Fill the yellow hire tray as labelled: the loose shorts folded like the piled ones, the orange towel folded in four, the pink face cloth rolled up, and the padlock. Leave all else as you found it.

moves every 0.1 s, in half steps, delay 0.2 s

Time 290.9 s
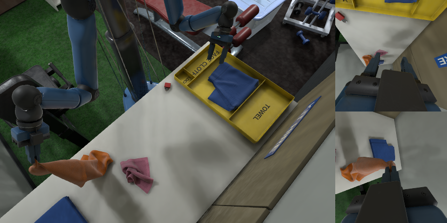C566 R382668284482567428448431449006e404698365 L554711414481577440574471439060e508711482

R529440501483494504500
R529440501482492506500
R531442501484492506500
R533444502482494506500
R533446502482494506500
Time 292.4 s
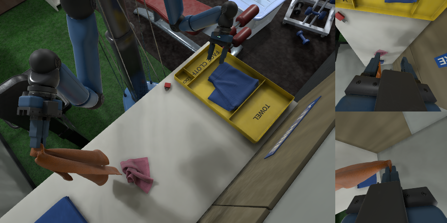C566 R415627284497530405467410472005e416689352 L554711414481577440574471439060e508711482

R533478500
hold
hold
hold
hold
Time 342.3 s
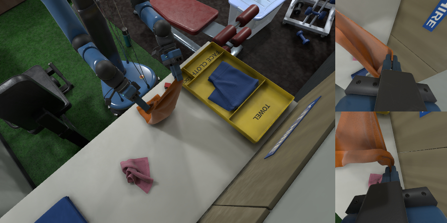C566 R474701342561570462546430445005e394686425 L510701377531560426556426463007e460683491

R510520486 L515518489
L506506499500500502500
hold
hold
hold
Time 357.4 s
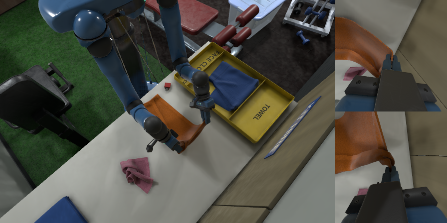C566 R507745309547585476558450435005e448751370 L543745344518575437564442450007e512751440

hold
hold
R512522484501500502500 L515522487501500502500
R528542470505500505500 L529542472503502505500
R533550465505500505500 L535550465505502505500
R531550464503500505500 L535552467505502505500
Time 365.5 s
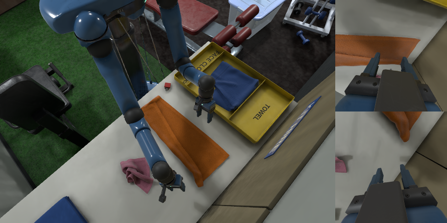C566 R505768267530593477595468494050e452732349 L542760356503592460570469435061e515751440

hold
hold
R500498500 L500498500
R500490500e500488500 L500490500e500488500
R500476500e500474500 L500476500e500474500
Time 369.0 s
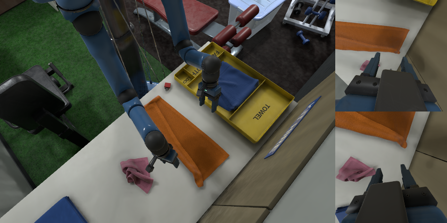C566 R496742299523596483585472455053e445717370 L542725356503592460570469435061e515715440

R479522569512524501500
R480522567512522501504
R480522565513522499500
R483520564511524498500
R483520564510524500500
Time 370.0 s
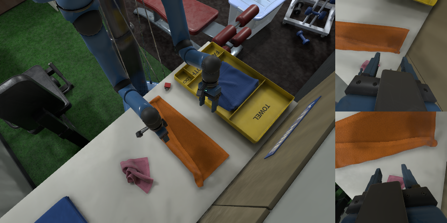C566 R485754334517598495556486418058e433729394 L542725356503592460570469435061e515715440

R482522559510524500500
R482522559508522502500
R482520557508522502500
R482520555508522502500
R481522553507522504500
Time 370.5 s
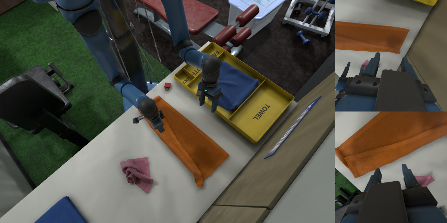C566 R481759349516599499538493408060e424732406 L542725356503592460570469435061e515715440

R481522553507522504500
R483522553506522501500
R483522553506522501500
R481520553507522504500
R481520551507522504500
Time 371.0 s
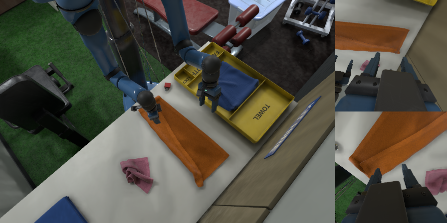C566 R475766365513599502515500401060e415732417 L542725356503592460570469435061e515715440

R483522552508524502500
R483522552508522502500
R482522549507522504500
R482522549507522504500
R484522550506522501500
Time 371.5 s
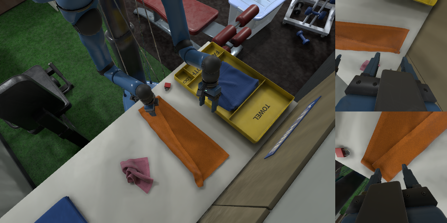C566 R471772379510599506493507400060e405731424 L542725356503592460570469435061e515715440

R484522548506522501500
R482522547508522502500
R483520543508522502500
R490512526
R498502508502504500500
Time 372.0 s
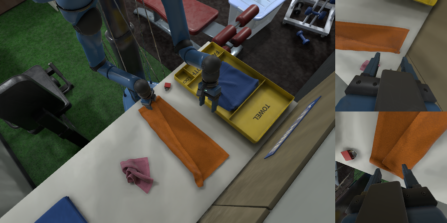C566 R466778391510599510473512405060e395728429 L542725356503592460570469435061e515715440

hold
hold
R502514492497500503500
R501528486494500507500
R502532484492500506500
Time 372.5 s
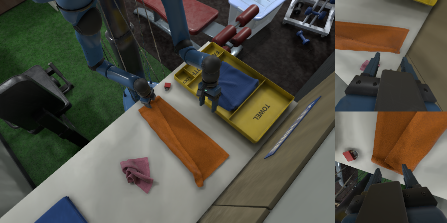C566 R466779391509599509472512405060e394728429 L542725356503592460570469435061e515715440

R502532484492500506500
R501530486494498507500
R501526488494500507497
R500524492492500506497
R499524496493500504500
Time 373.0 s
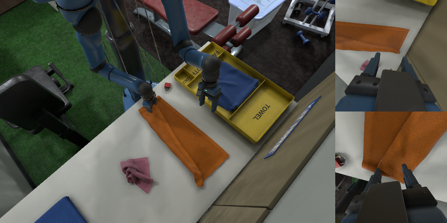C566 R467788387502600503472504404060e397729426 L542725356503592460570469435061e515715440

R499524498
R498522500500500502497
R500520500
R500518500
R502518500
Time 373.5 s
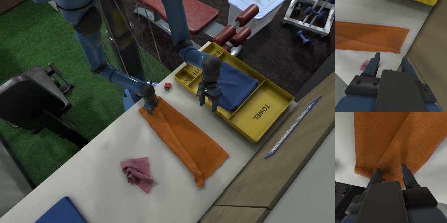C566 R467795386500600500472500404057e397729425 L542725356503592460570469435061e515715440

R500516500
R500510500
hold
hold
hold
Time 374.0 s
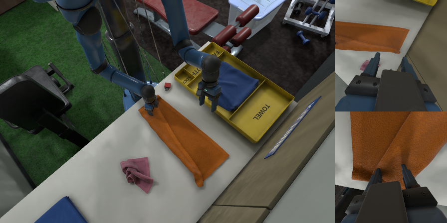C566 R467796386500600500472500404057e398729425 L542724356503592460570469435061e515715441

R500510500500500500493
hold
hold
R500510500500500500504
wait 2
R498510500500500500492
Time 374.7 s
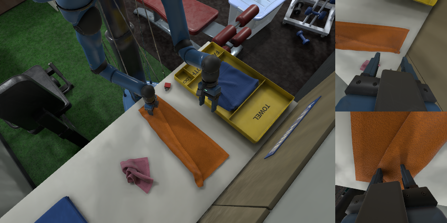C566 R467796386500600500472500404051e398729425 L542725356503592460570469435061e515715441

R499510498
R497510495502500500490
R498510493
R498510493500500500490
R496510493500500500490
R496510493500500500490
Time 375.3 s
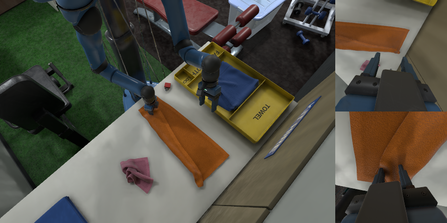C566 R467796385500600500472500404037e398730425 L542724356503592460570469435061e515715441

R495510495500500502490
R495510495500500502490
R495510495500500500490
R495510495500500500491
R495510495
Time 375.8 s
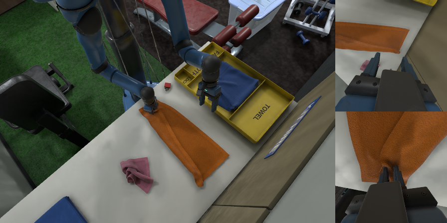C566 R466796384501600500472500404014e399730426 L542724356503592460570469435061e515715440

R496510493501500502494
R496510493501500502494
R496510493
R496510493
R495510495
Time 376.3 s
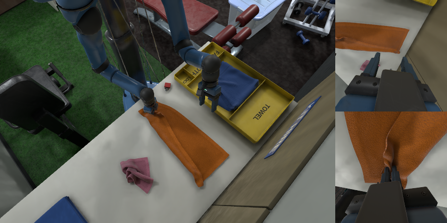C566 R466796382500600500472500404009e400730426 L542724356503592460570469435061e515715441

hold
R495506497
R493494494
R491484494
R491476494
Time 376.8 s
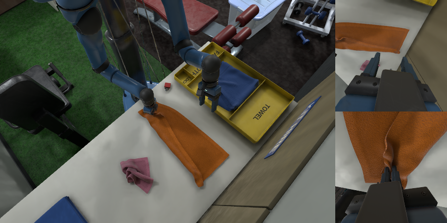C566 R465795381500600500472500404009e400730426 L542725356503592460570469435061e515715440

R493472494
R493470494
R493470494
R493472494
R495476497
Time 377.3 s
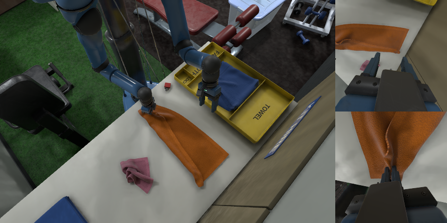C566 R463788379500600500472500404009e400730427 L542724356503592460570469435061e515715440

hold
hold
R500500500
hold
R502506500
R505522505
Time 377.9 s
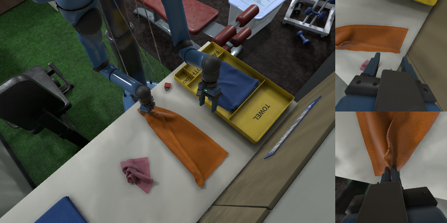C566 R463785379500600500472500404009e400730428 L542725356503592460570469435061e515715440

R508536508
R508538508
R508532508
R506524508
R505520505
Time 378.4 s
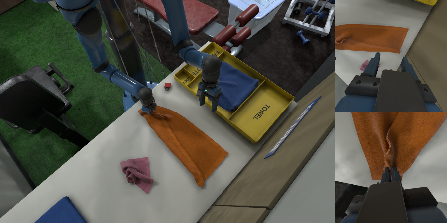C566 R465793381499600500472500404009e400730427 L542725356503592460570469435061e515715440

R501518504
R501510502500500500504
R500508502
R500508502500500500513
R499508504
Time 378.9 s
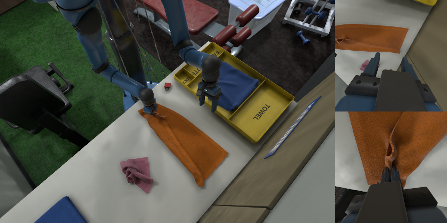C566 R465796381500600500471500404011e400730426 L542724356503592460570469435061e515715440

R499508506502498500509
R500508508
R502508511500500500510
R501508515
R501506515502500500509
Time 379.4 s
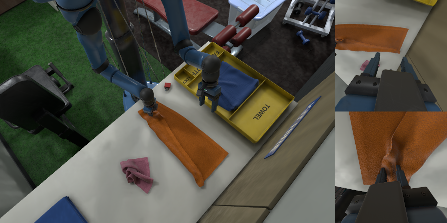C566 R466796383500600500472500404039e399730426 L542725356503592460570469435061e515715441

R503506515
R503508515500500500509
R503508515
R501506513502500500510
R502506511
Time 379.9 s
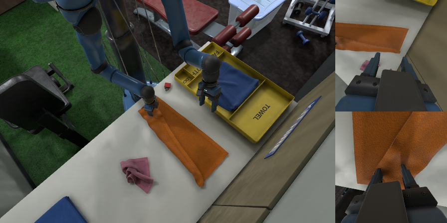C566 R467796386501600499472499404056e397729425 L542725356503592460570469435061e515715440

R500504508
R501498506
R499488506
R499474504
R500462502
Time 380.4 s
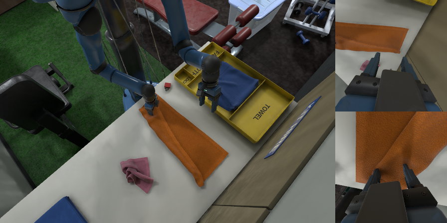C566 R467795388500600500472500404066e397729425 L542725356503592460570469435061e515715440

R500456502
R500462502
R500480500
hold
hold
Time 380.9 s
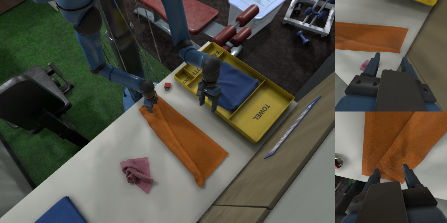C566 R467786388500600500472500404066e396729425 L542724356503592460570469435061e515715440

R500500500
R508500500500494500503
R525500498500480500500
R538500497500470500505
R542502496500466500500
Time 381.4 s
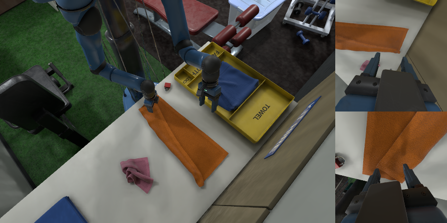C566 R471786388500600500482500402071e398730424 L542724356503592460570469435061e515715440

R540506495500464500500
R538508497500464500500
R533506498500464500504
R530506497500464500500
R523510497500464500503
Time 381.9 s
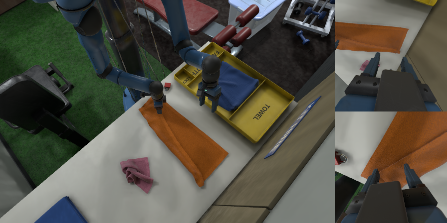C566 R480788387500600500512500401075e407732418 L542725356503592460570469435061e515715440

R519510498500464500500
R517510498500466500500
R511512498500466500500
R506512499499470498500
R502512500499484498500
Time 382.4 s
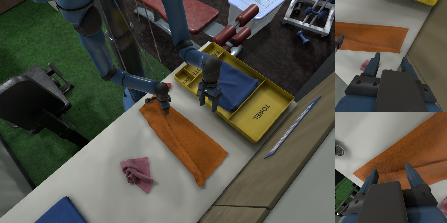C566 R485791386499600500545501411078e412732416 L542725356503592460570469435061e515715440

R500514502500496500503
R500518500
R500520500
R500522500
R500520500
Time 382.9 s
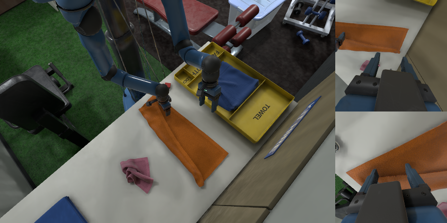C566 R486795386500600500551500414081e412732416 L542725356503592460570469435061e515715440

R500510500500500500497
hold
R498506500500500500496
hold
R498506500500500500503
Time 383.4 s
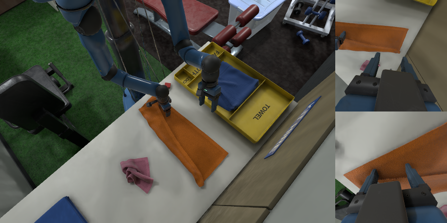C566 R486797386500600500551500414078e412732416 L542725356503592460570469435061e515715441

hold
hold
R498500500
R498496500
R495496497
R489496493
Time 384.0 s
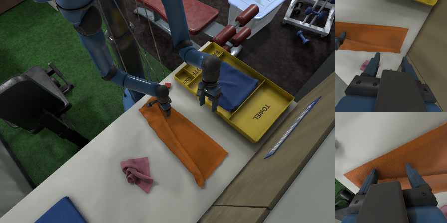C566 R486797386500600500551500414081e412732416 L542725356503592460570469435061e515715440

R482498489
R477500484
R474500481
R472500479
R472500479
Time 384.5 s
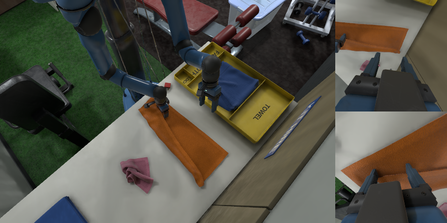C566 R481796383500600500551500414081e409732418 L542725356503592460570469435061e515715440

R472500481500498500500
R470498480500496500500
R468498478500496502500
R467500476500496502500
R465500475
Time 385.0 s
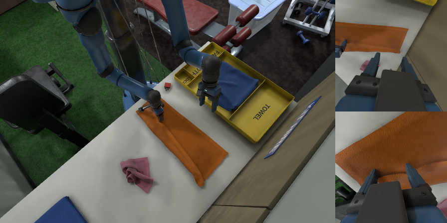C566 R473796377500600500553500415081e407731421 L542725356503592460570469435061e515715440

R463500475498498500500
R463500473498496500500
R461500472500496500500
R461500474500496500500
R461500474
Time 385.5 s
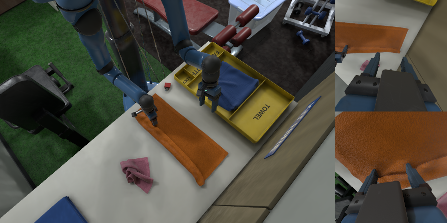C566 R464796370500600500556500417081e406731426 L542725356503592460570469435061e515715440

R461500472500498502500
R461500472500496502500
R461500472
R463500473500496500500
R463498473
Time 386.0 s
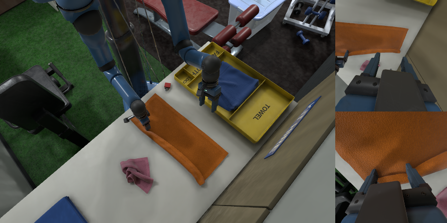C566 R452796362500600500558500419081e408731429 L542725356503592460570469435061e515715440

R463498475498498501500
R465500475
R465500475
R465500475500500500500
R465500475
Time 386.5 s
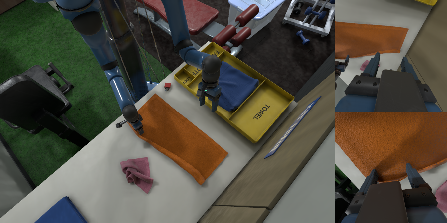C566 R443796355500600500560500420081e412731429 L542725356503592460570469435061e515715440

R465500475
R465498475
R465498475
R465500475
R465500475
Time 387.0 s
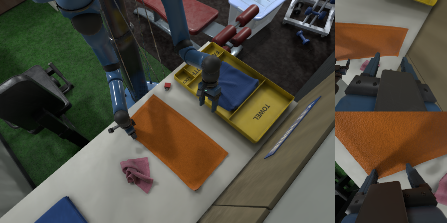C566 R432796348500600500560500420081e416732426 L542725356503592460570469435061e515715440

R465500475
R468500478
R481498485
hold
hold
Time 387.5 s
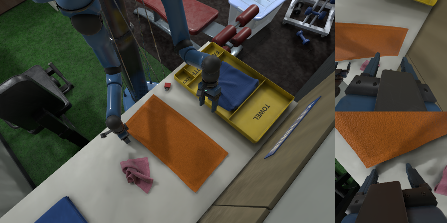C566 R424796342500600500560500420081e418732421 L542725356503592460570469435061e515715440

R500500502
R500496502500500500497 L498502501
R506480501 L491518502504500501500
R514462501500498500500 L487534503506500501497
R519454498500496500500 L483542504508500502500
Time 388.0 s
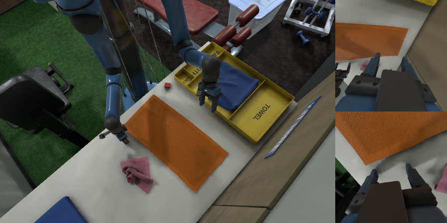C566 R424794342500600500560500420081e417732422 L541726356503592461570470435061e514716441

R519456496500496500500 L482544506507498504500
R522462495500496500495 L484544506507498504500
R524466493500496500493 L484542506508500502500
R525476492 L482542506508500502500
R525484490500496500500 L481542504507498504500
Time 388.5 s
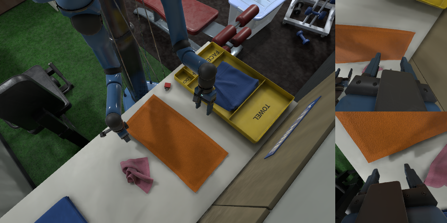C566 R429784341500600500562500422071e417732420 L537737357501594467571476434058e512718443

R527492490 L483542504505498503500
R531498489502496499495 L483542504506500501500
R534500486502494499500 L482542506508500502500
R535500484500494500500 L482540506507498504497
R539500483498496500500 L482542506507498504500
